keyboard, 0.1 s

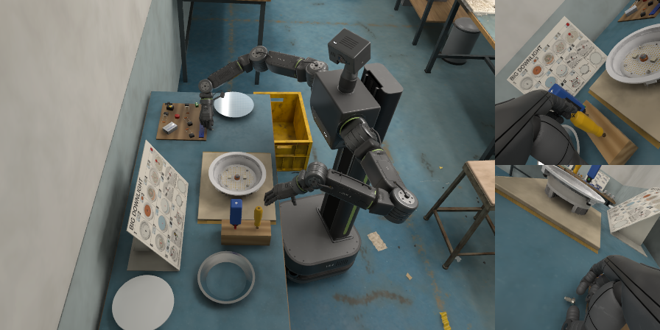R -107 1412 1541, 17 98 -9, -10 -7 -99, 8, tips 14 25 90, 15 55 92, 5 36 62, -8 34 56, -18 33 50. L 179 1186 921, 0 100 0, 99 0 -16, 81, tips 13 10 103, 18 -89 104, 3 -90 105, -11 -90 102, -24 -88 86. Base. Camera 1410, 4 74 68, 100 -5 0

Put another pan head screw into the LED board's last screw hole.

R> f2 s1
